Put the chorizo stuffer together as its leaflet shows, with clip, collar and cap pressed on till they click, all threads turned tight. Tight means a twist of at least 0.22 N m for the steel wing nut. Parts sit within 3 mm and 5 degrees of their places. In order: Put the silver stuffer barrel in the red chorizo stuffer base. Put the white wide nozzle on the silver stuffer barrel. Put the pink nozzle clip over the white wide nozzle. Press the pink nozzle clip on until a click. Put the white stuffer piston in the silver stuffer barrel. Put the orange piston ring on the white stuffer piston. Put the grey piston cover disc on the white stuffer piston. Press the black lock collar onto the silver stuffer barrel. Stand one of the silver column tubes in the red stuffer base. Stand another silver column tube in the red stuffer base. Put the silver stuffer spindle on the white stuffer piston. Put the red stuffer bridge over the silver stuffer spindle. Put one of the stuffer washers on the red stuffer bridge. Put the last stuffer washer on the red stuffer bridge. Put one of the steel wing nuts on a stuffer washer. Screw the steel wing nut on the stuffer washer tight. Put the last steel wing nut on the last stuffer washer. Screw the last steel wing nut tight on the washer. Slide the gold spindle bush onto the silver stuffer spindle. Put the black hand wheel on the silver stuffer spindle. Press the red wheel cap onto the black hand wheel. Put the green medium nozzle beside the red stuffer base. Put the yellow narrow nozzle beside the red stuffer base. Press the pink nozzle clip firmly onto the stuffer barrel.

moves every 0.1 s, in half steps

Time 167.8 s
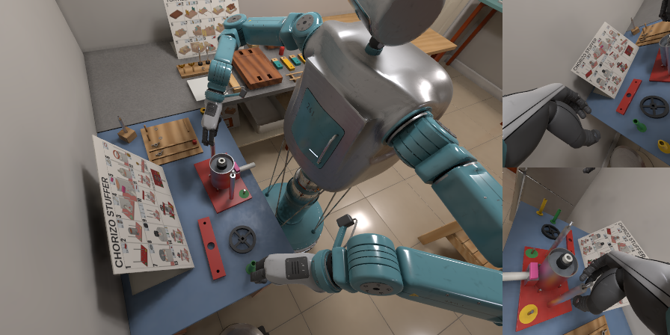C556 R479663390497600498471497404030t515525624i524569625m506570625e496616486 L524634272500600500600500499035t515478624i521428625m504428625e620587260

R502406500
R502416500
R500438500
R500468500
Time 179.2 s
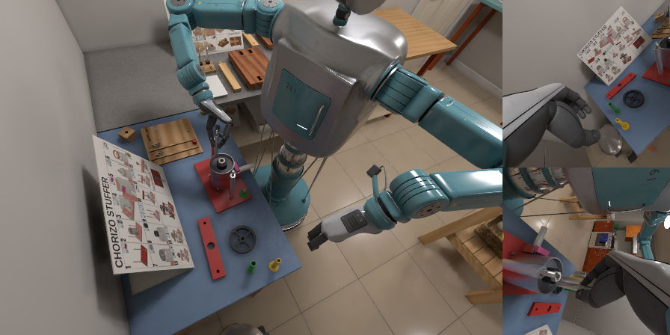C556 R486653373492571430599500488000t516537624i516557625m506545563e449602476 L555634293500600500594500534035t515478624i521428625m504428625e649587315

R531500486500476500500
R514508493500488500500
R505510498
R500508500
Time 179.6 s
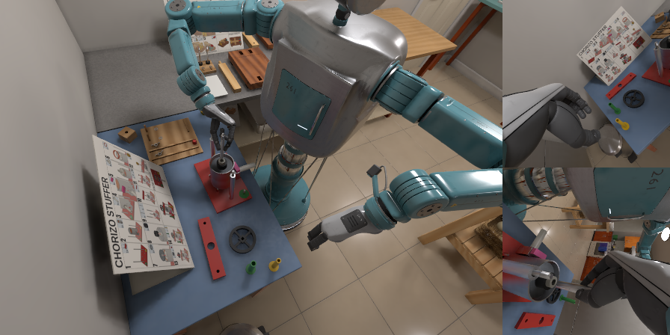C556 R489654372497571429600500496000t516537624i516557625m506545563e448604471 L555634293500600500594500534035t515478624i521428625m504428625e649587315

R500504500
hold
hold
hold
R498494499503490499500
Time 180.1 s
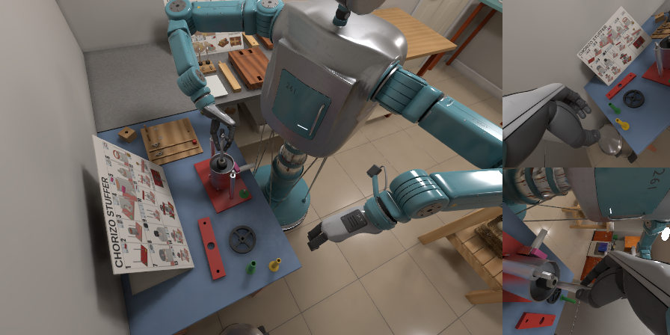C556 R489655372498571429600500497000t516537624i516557625m506545563e448604471 L555634293500600500594500534035t515478624i521428625m504428625e649587315

R497490496505480498500
R497490496505480498500
R497492496503486499500
hold
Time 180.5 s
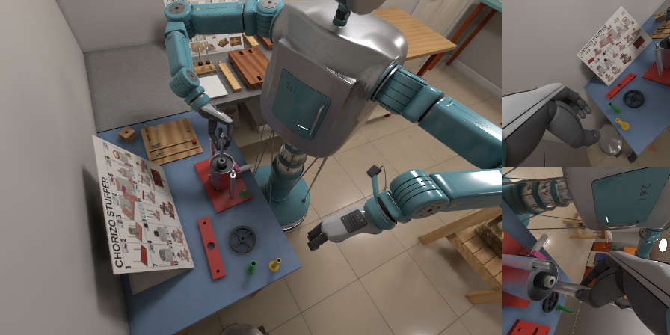C556 R489653371507573432600499509000t516537624i516557625m506545563e448605468 L555634293500600500594500534035t515478624i521428625m504428625e649587315

hold
hold
R500498500502494501500
R500496500501484503500
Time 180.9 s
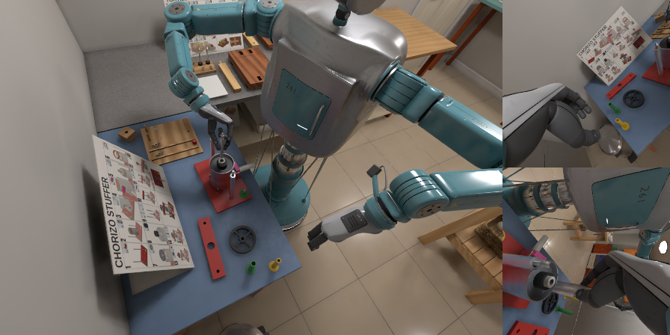C556 R489653371509573432599499513000t516537624i516557625m506545563e448605467 L555634293500600500594500534035t515478624i521428625m504428625e649587315

R500496500499482502500
R500502500499490502500
R500504500
R500506500
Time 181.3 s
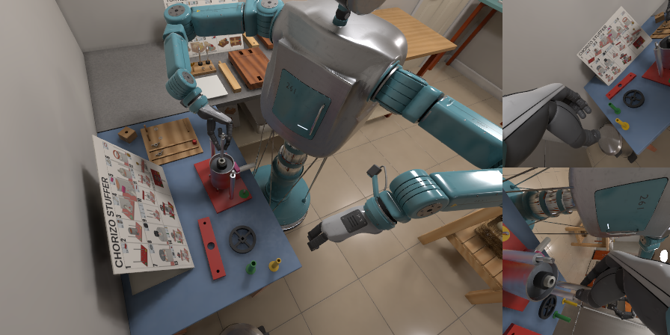C556 R489653371513573433598501519000t516537624i516557625m506545563e448605465 L555634293500600500594500534035t515478624i521428625m504428625e649587315

R500504500
R500504500
R500506500
R500508500
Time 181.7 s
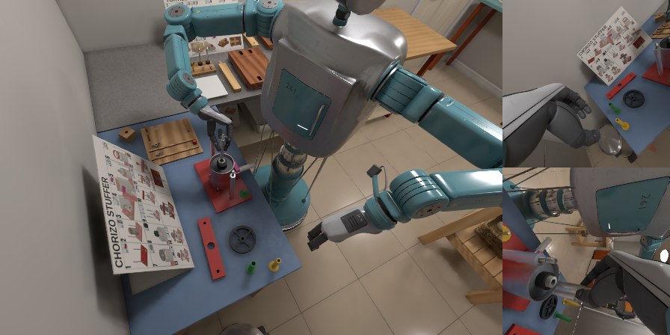C556 R489654371513573433598501519000t516537624i516557625m506545563e448606465 L555634293500600500594500534035t515478624i521428625m504428625e649587315

R500510500
R500510500
R500510500e501498498
R500510500
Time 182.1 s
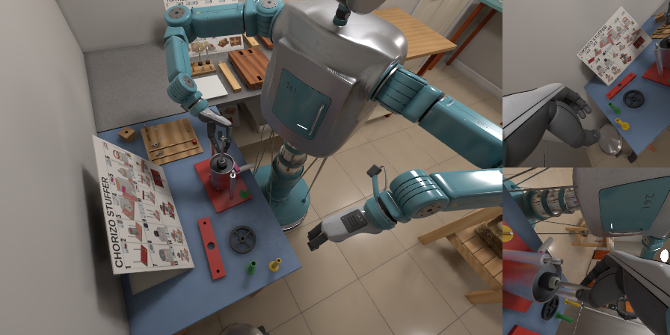C556 R489656371513573433598501519000t516537624i516557625m506545563e448607465 L555634293500600500594500534035t515478624i521428625m504428625e649587315

R500508500
R502510501
R500510500
R500512500
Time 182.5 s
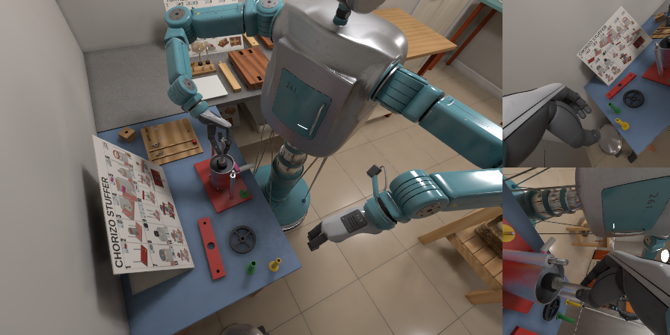C556 R489659371513573433598500519000t516537624i516557625m506545563e449607464 L555634293500600500594500534035t515478624i521428625m504428625e649587315

R500510500
R500510500
R500508500
hold
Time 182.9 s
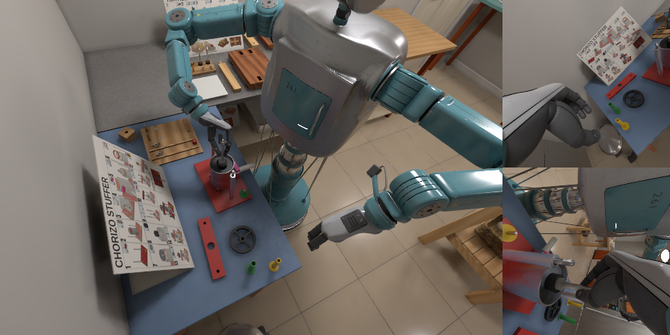C556 R489661371513573433598501519000t516537624i516557625m506545563e449609464 L555634293500600500594500534035t515478624i521428625m504428625e649587315

hold
hold
Rt501509497i502491497 L476520504t500507500i500494500m500494500
Rt501500500i500499500 L452540508t500512500i500488500m500488500
Rt500499500i500501500 L430558513t500511500
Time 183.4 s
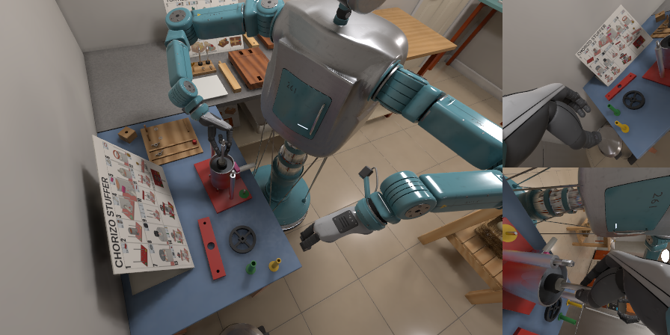C556 R489660371513573433598501519001t516536624i516558625m506545563e449609464 L550638294500600500594500534047t515484624i521422625m504422625e644586312

Rt500499500i500501500 L415566516
Rt500499500i500502500 L410572518
Rt500498500i500503500 L410574518
Rt499494500i499506500m500498503 L410574518
